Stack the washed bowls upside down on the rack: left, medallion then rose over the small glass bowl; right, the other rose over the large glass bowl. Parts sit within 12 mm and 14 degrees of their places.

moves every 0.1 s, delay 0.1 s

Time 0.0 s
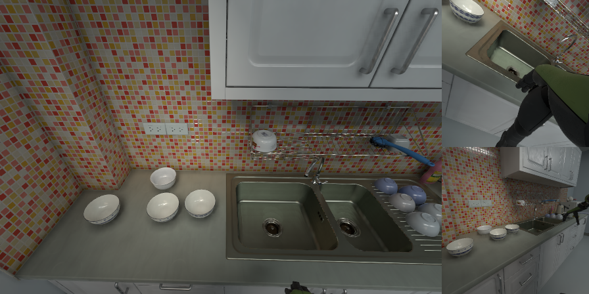C536 R550664284501600500515500599096t515488623i521606624m504606625r487607622e541631189 E508536

hold
Rt500499499i500502499
Rt500492497i500509496m500505498r500503499
Rt498485492i500517490m500513493r500510495
Rt500480487i500522484m500520486r500516490
Rt500484487i500517486m500515488r500517488
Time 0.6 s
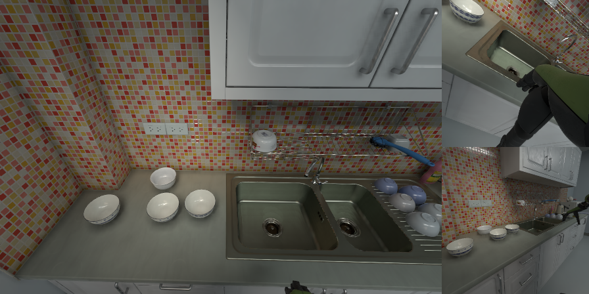C536 R550664284501600500515500599096t515481620i521612622m504612623r487610620e541631189 E508536

Rt499490491i500510490m500510491r500511491
Rt500496495i500505495m500506495r500507493
Rr500505495
Rt501501500i500498501m500500501r500502499
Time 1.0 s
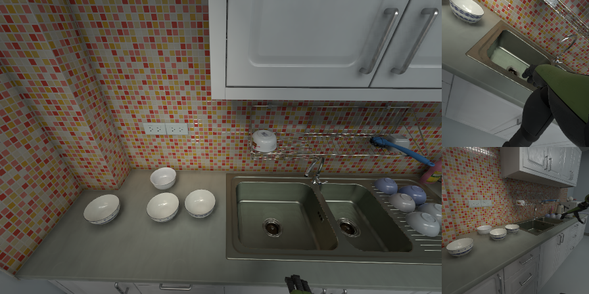C536 R550664284501600500515500599096t514464607i521629608m504628610r487627608e541631189 E508536

R505499504500499498500t501508507i500489509m500490508r500489509
R513497510500498496500t500512510i500488510m500488510
R522493519501499494500i500488509m500487509r500487509
R528487528502499493500t500508505i500487508m500487508r500488508
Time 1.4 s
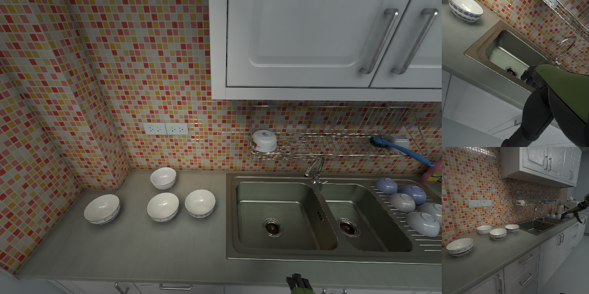C536 R553663286504600500514499599096t515471612i521622614m504622616r487621613e544633191 E508536

R527479534504501493500t500505503i500487508m500487507r500488506
R522472537506503495500t500504502i500488506m500488505r500488504
R517466537508504497500t500504502i500488504m500488502r500488502
R513463537509505499500t500506503i500490501m500489500r500488501
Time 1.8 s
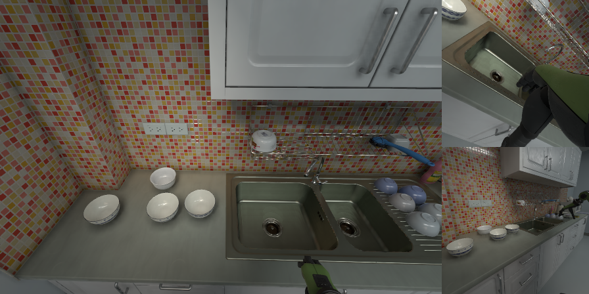C536 R563655300512599505515493599096t515479618i521606624m504606625r487606621e557637205 E508536

R511464533508505500500t500508504i500489500m500488500r500487500
R510468527507504500500t500509504i500488500m500488500r500489500
R508474520505503499500t500510503i500487500m500488500r500489500
R507480514504502499500t500510502i500488500m500488500r500489500
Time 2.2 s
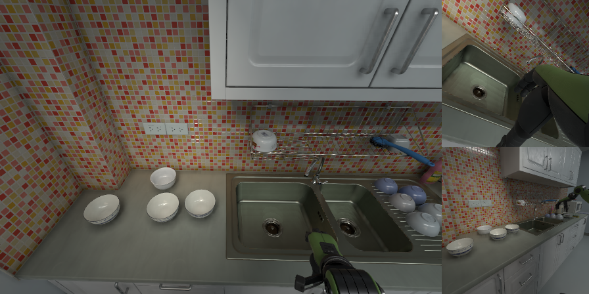C536 R569640314514598516521481596089t515487623i521592625m504591625r487590622e563639223 E508536

R505488508t500509501i500495500m500495500r500495500
R503495503501501500500t500513500i500496500m500496500r500496500
Rt500511500m500498500
R500500500t500511500
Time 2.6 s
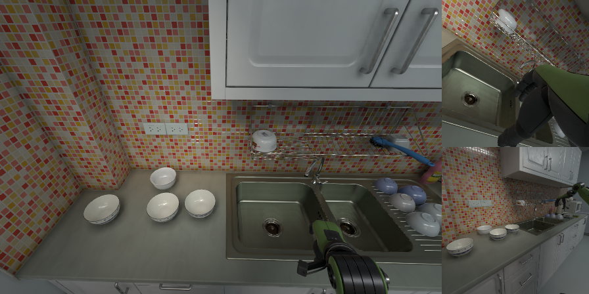C536 R571635318515597519524478595066t515500625i521581625m504581625r487581622e565639229 E508536

Rt500501500i500499500
Rt501510500i500493500m500496500
Rt500504500i500499500m500499500
Rt500504500i500501500m500501500
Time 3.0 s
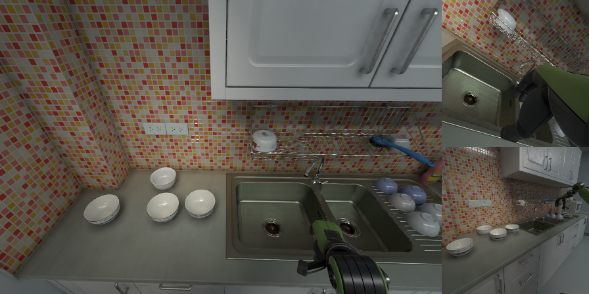C536 R571635318515597519524478595054t515509625i521578625m504579625r488580622e566639229 E508536

R500503500t500501500m500502500
R500508500e500508499
R500516500e500517500
R500523500e500522499
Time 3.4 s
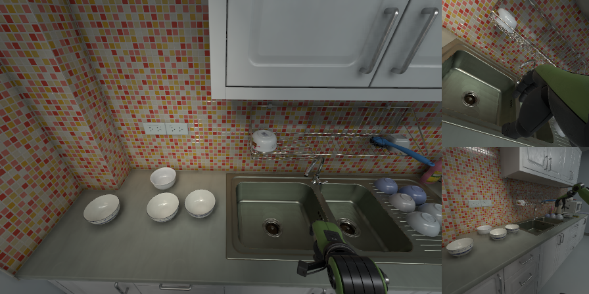C536 R571635318515597519524478595050t515514625i521579625m504579625r488580622e566639229 E508536

R500527500e499522495
R500524500e499521497
R499521500e500521499
R499519500e500521501
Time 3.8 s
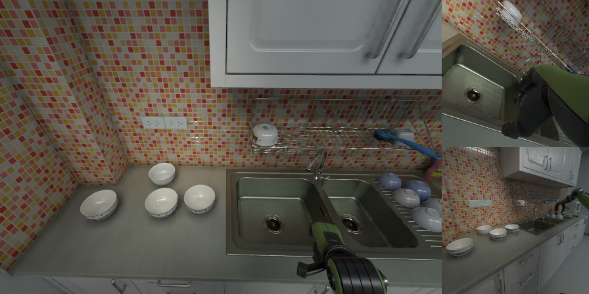C536 R571637318515597519524478595050t515514625i521579625m504579625r488580622e565639227 E508536

R499521500e500521500
R500520500e500521500
R500519500e500520501
R500515500e500520504
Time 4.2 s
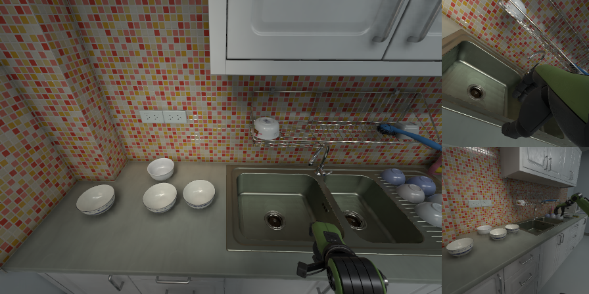C536 R571636318515597519524478595050t515514625i521579625m504579625r488580622e565639228 E508536

R500509500e500515505
hold
hold
hold
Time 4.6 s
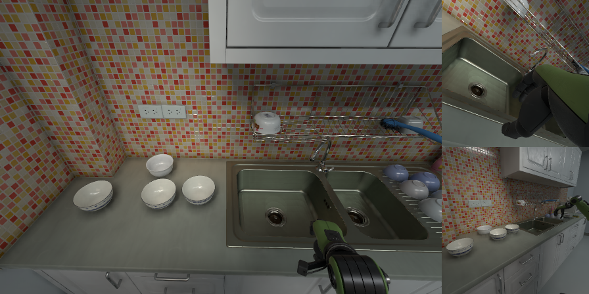C536 R571634318515597519524478595050t515514625i521579625m504579625r488580622e566639229 E508536

hold
R500500500
E488502
E462507
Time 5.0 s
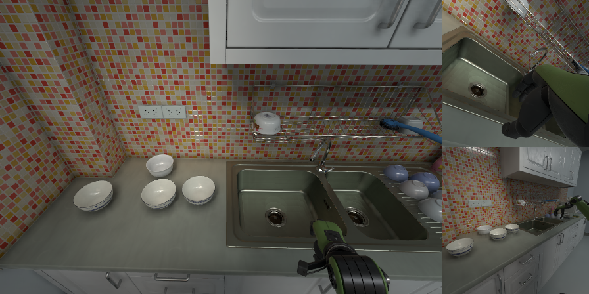C536 R571635318515597519524478595050t515514625i521579625m504579625r488580622e566639229 E508536

E428514
E400520
E387522
E395520
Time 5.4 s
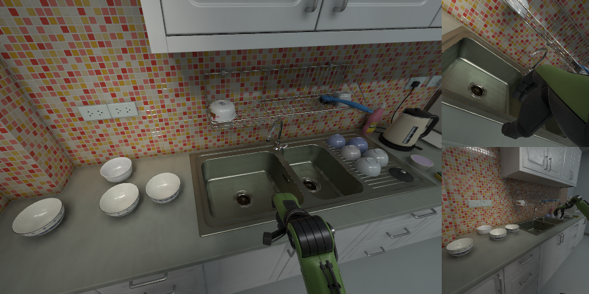C539 R541633336509597523494478597050t515514625i521579625m504579625r488580622e563638249 E491539

E421515
hold
hold
hold
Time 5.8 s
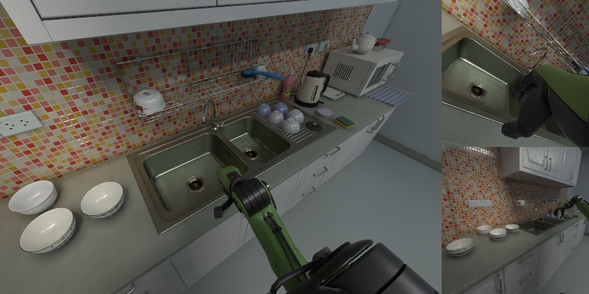C543 R506632344501597524463478590050t515514625i521579625m504579625r488580622e554636268 E472543

hold
hold
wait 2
B500500498
B500500490
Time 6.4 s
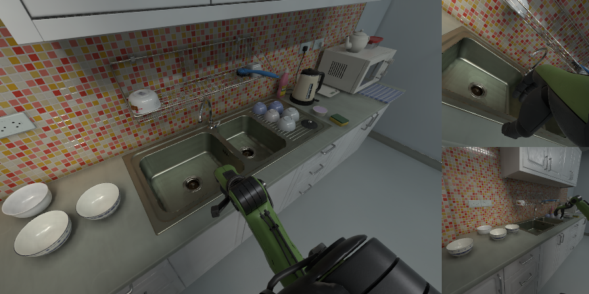C543 R504632344501597524462478590050t515514625i521579625m504579625r488580622e553636269 E471543

B500500479
B500500466
B500500455
R501500500 B500500446
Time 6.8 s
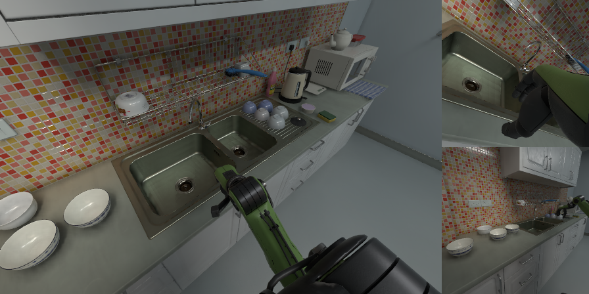C543 R504632344501597524462478590050t515514625i521579625m504579625r488580622e553636270 E471543

B500500438
B500500431
R501500500500500500500 B500500425
B500500422
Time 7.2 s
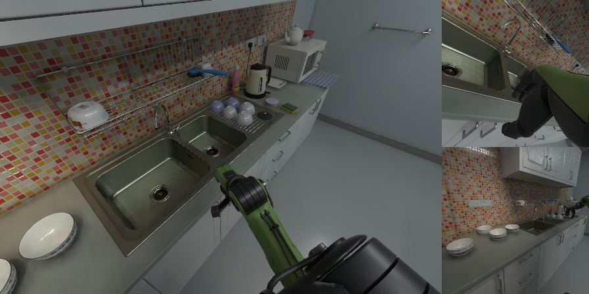C543 R504632344501597524462478590050t515514625i521579625m504579625r488580622e552636270 E471543

B500500421
B500500422
B500500425
B500500429
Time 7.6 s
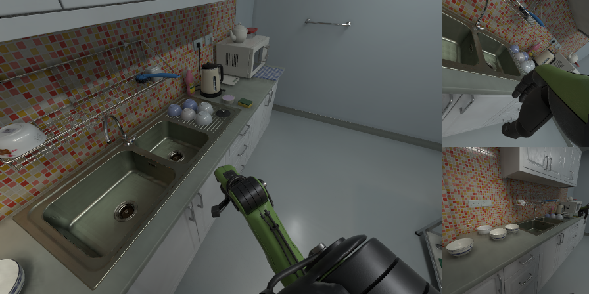C543 R505632344501597524462478590050t515514625i521579625m504579625r488580622e552636270 E471543

B500500434
B500500442
B500500451
R499500500 B500500462
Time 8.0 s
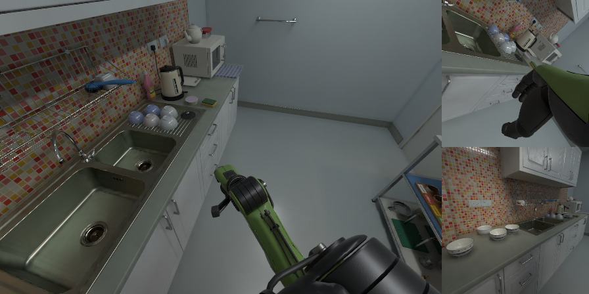C543 R504632344501597524462478590050t515514625i521579625m504579625r488580622e553636270 E471543

B500500473
B500500486
R499500500 B504500496
B515500500
